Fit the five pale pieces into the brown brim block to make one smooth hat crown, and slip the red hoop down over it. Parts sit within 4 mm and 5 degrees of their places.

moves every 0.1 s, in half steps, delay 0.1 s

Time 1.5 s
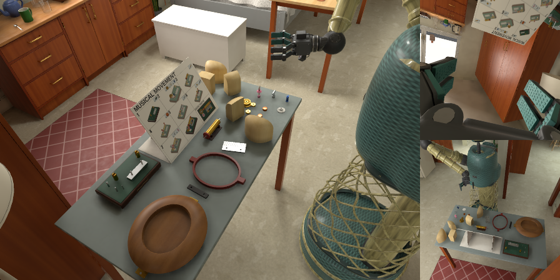C547 R552660523402507516484496401112e664585594

hold
B500500503
B500500510
B500500520
R497500497 B500500530
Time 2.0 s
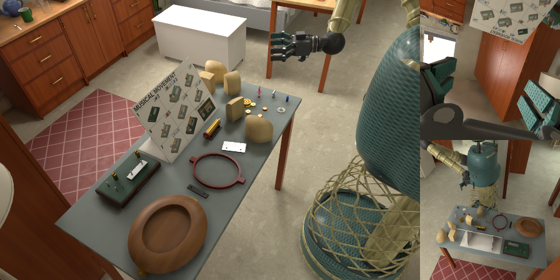C547 R551660521401507514486496401112e662585594

B500500539
B500500548
R499500498 B500500556
B500500563
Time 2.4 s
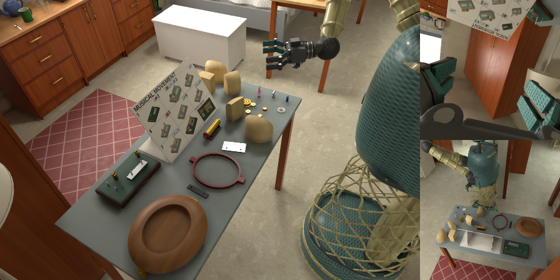C547 R543660504400507501498496400112e646585591

B500500569
R499500498 B500500575
B500500578
B500500580
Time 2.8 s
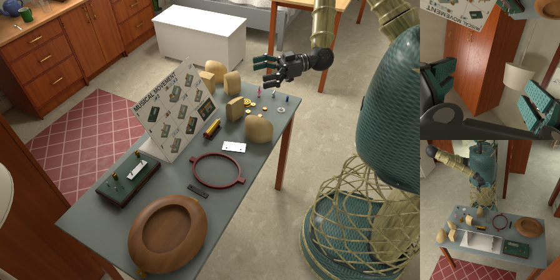C547 R534660475402507481519496402112e617585582

B500500582
R501500497 B500500582
B500500580
B500500577
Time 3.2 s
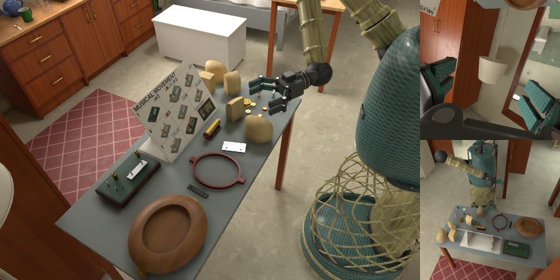C547 R531660439410507458542496409112e587585563

B500500573
B500500568
B500500562
B500500555
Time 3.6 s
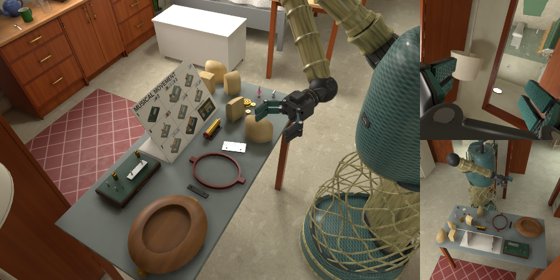C547 R536660408421507439560496420112e563585541

R501498502 B500500548
B500500538
B500500528
R501500502 B500500519
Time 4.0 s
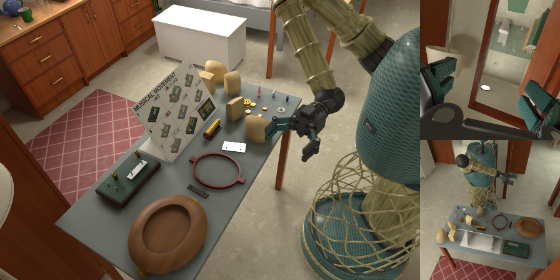C547 R543660390429507430570496429112e551585523

R499500503 B500500509
hold
hold
hold
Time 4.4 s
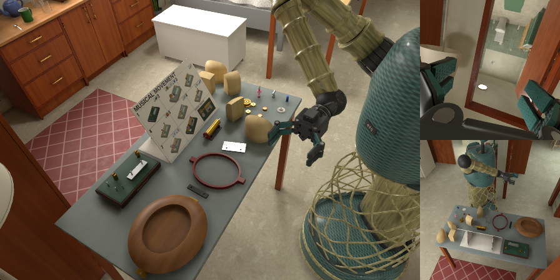C547 R544660387431507428572496431112e548585519

hold
R489506510506500498500
R474512528512502498500
R458520550520502497500
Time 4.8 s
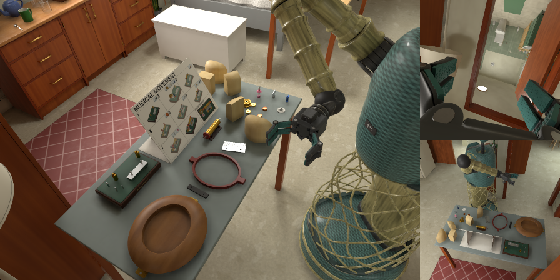C547 R542661389431510428572497431112e549585521

R445528567528502495500e542480581
R437530576532500493500e556472584
R439532582533500493500
R441532586536502494500
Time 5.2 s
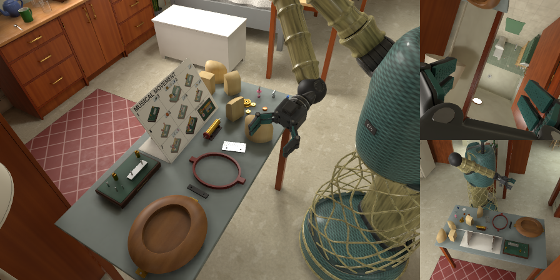C547 R530667403431525432572509431112e557582536

R441532588538502493497
R446532588538500493500e577446527
R451532591539498495495e578438507
R454530594539498495500e578434488
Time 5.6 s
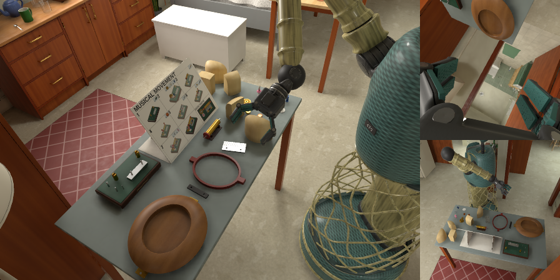C547 R519674420433543440573523435109e570574548

R456528595539498495497e576430470
R463528595539496497500e572430452
R467528596539494497496e567432437
R472526596539494497500e560438429
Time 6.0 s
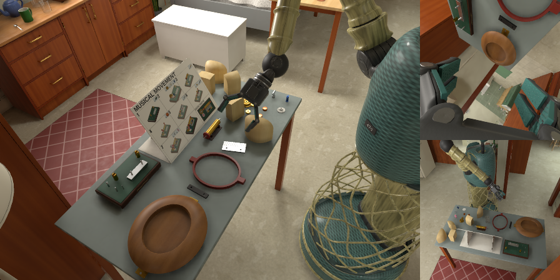C547 R509681443436561453576539448102e585562546

R476526597539494497497e554446422
R481524598540492499500e545452421
R486524600540490499495e536460420
R490522601539490497500e529466425
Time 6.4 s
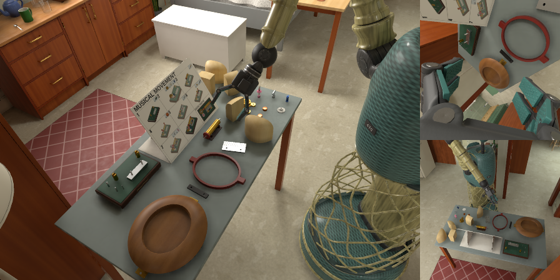C547 R505686462440571465579549463098e596552535

R492522600539490497496
R494522599537488498500
R495522603537486498496
R496522607537486498500
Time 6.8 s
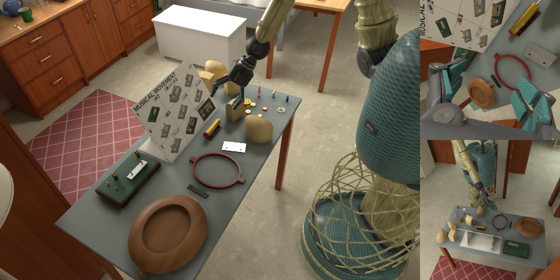C547 R503691483443580479582555485090e601547524

R496522607537484496497
R498524606535484497500
R497524609535484497500
R497522609532482495500
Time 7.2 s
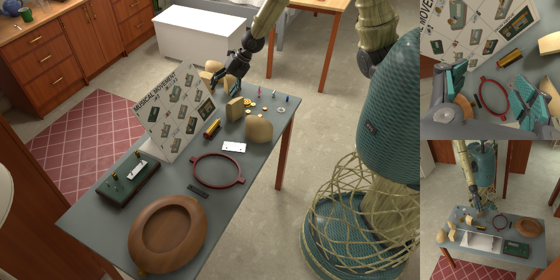C547 R502697509447585495584553512084e600547519

R498522606530482494497
R499522608530482494500
R497522609528480495500
R499522608526480495500
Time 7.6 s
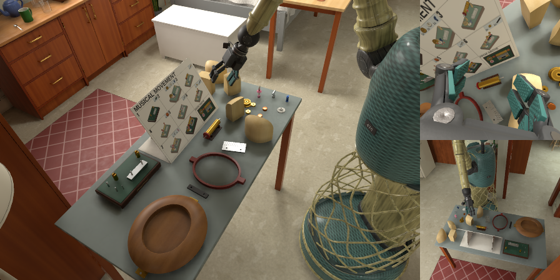C547 R502701533451587505583545534081e595549521

R499522608526480495500
R500522606524480496500
R500522606523480494500
R501522608521480495500
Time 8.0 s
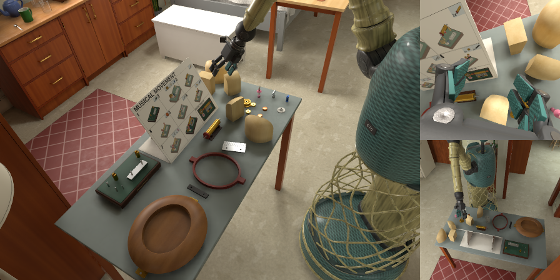C547 R502706556452587512577535553081e591553530

R499522608521478495500
R501524608521478495500
R501524608521478493500
R500526606521480493500
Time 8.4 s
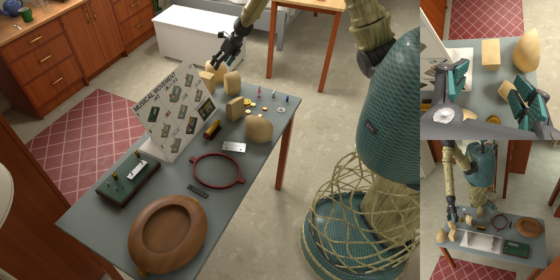C547 R502711577454587517570524568081e589558542

R500528604521480493500
R499530596521478493500
R500532587521480493500
R500532561517486494500
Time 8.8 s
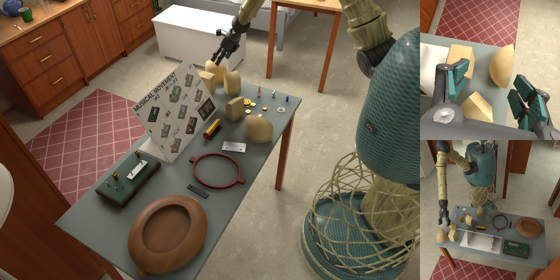C547 R502718601456587523557508582081e586566554

R497526535511490496500
R498514511506496498500
hold
hold
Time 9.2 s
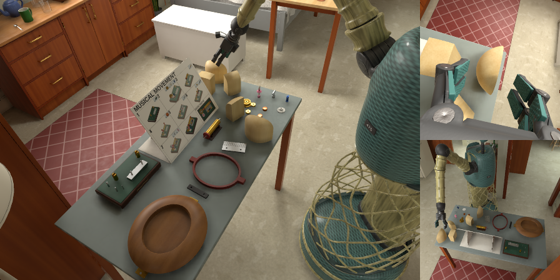C547 R502723608457587526552500585081e582571558

hold
R497498497
hold
R495508498502498499500
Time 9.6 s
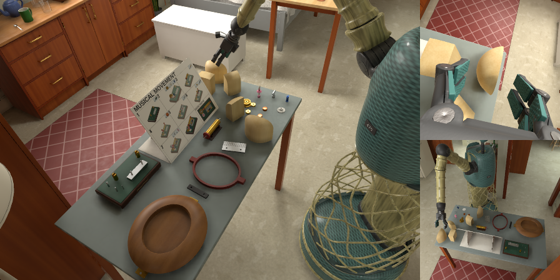C547 R502723608457586526552500585081e581571557

R489522498
R479540501
R472554510
R470560517
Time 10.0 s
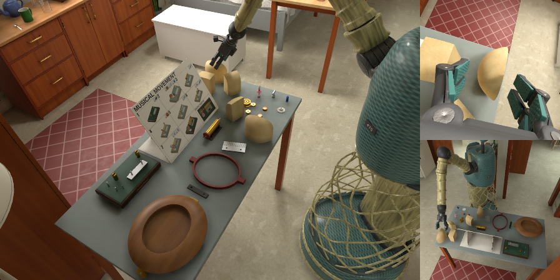C547 R498729608457586526552499586081e576574556

R470560517
R475550515e463548515
R480540511e470538510
R487524505e481524506
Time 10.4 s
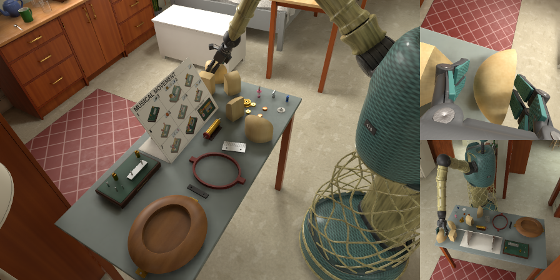C547 R492741612457587526552499586081e567586560

R494508500e492510501
Re497502499
hold
hold
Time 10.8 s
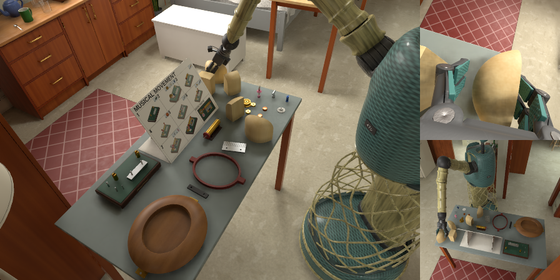C547 R491743613457586526552499586081e564589561

hold
R500500500500500500461
hold
R502498499
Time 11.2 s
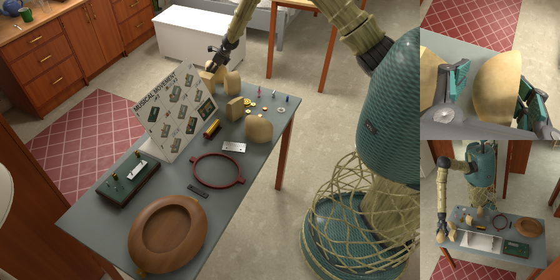C547 R491743613457586526552499586069e564589561

hold
R502494499
R502480499
R501458497
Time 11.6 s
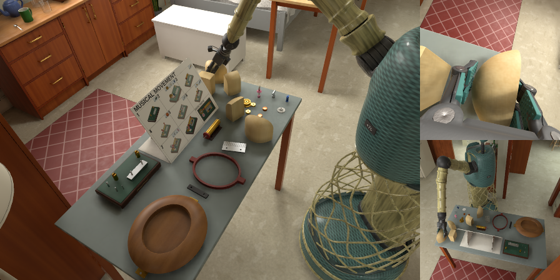C547 R491743613457586526552500586054e564589561

R501428489
R500404481
R497392473
R495390468
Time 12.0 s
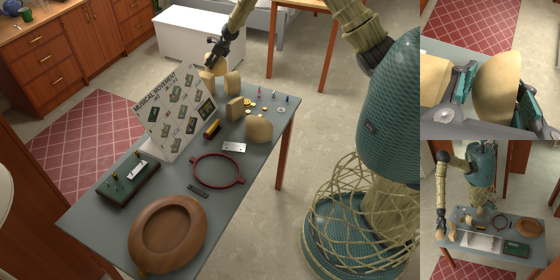C547 R491730611457586526552500586054e572579559

R493390467
R492392465e566442477
R493392462e565448480
R493392460e560450471
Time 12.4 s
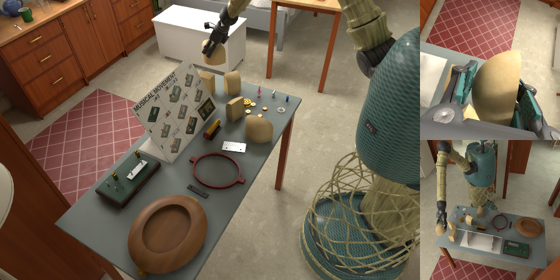C547 R489705603457586526552500586054e585566553

R490398451
R488404439
R486414427
R482424417
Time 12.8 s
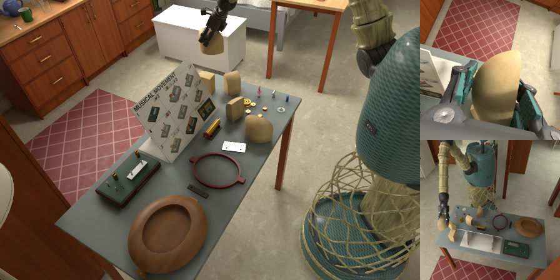C547 R487686594457586526552500586054e596556545

R479436408
R478448400
R477460396
R476468394e499484429
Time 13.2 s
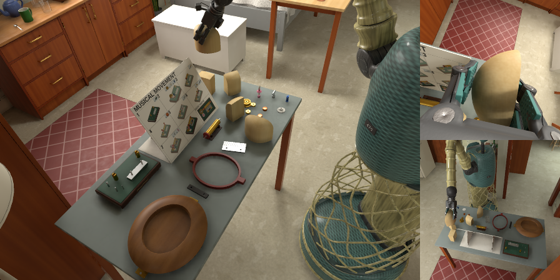C547 R483672573457586527552499586054e599549530

R478478391e495488430
R478484391e492492427
R477490389e489496425
R477492389e487498426
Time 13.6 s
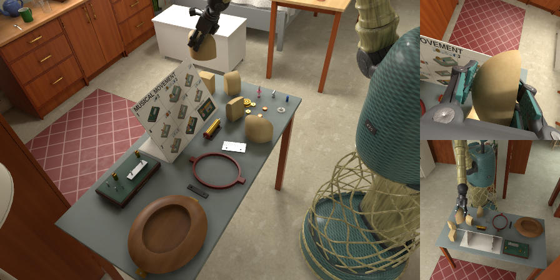C547 R478668553457586527552499586054e598546513

R477494389e487500426
R478494391e490504427
R478496391e491506429
R477494389e491508429
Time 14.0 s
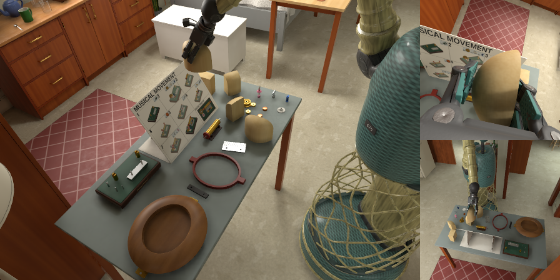C547 R473667526457586527552499586054e595547496

R475494390e491510431
R478498391e489512432
R478500391e489514432
R478500393e491516436
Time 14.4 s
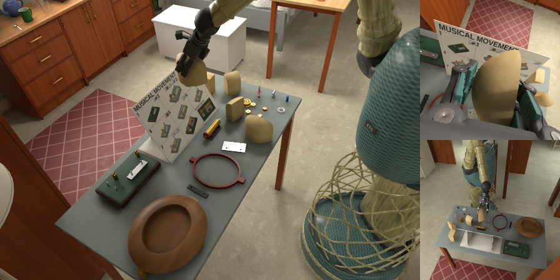C547 R468666502457586527552499586054e593549481

R478502393e491520437
R477500389e491522436
R478502391e489524438
R478504393e488526441
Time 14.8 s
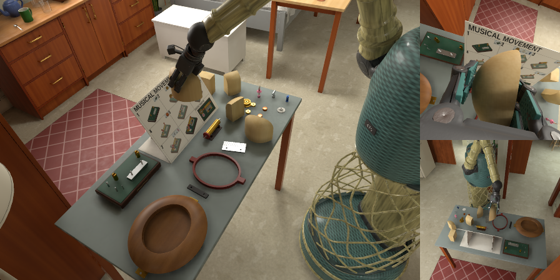C547 R463667479457586527552499586054e591553466

R476508394e486528446
R478514391e476524466
R476520394501500502500e468524486
R477524396e463526491
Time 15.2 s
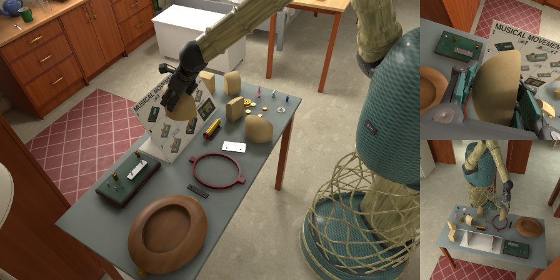C547 R458670456457586527552499586054e587559455

R478532398e456530496
R478536398e454536488
R479540401e454542482
R480544403e452546478
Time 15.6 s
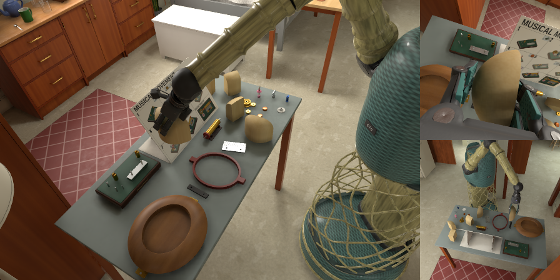C547 R453677434457586527552499585054e578566452

R480548405e449550481
R480552405e444554485
R479554408e445560483
R479556408e444566483
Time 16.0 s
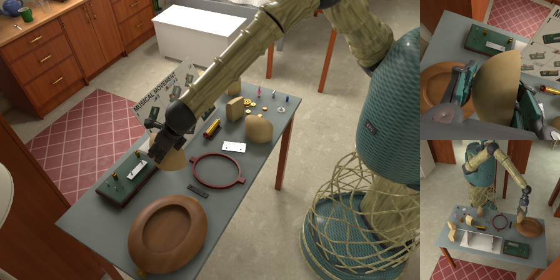C547 R449687416457586527552499585054e567577448

R482558409e444572483
R482560411e449576475
R483564413e450584473
R481564413e452590472
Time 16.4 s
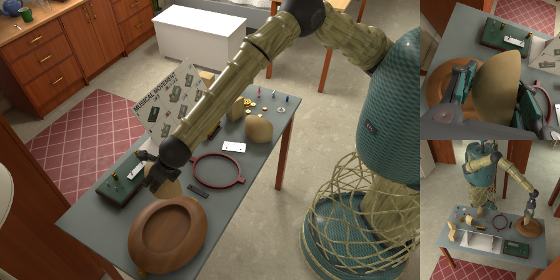C547 R445701394458586527552499585054e556593444

R481566413e453598474
R482566415e461602467
R484566421e466606467
R486560427e477602463
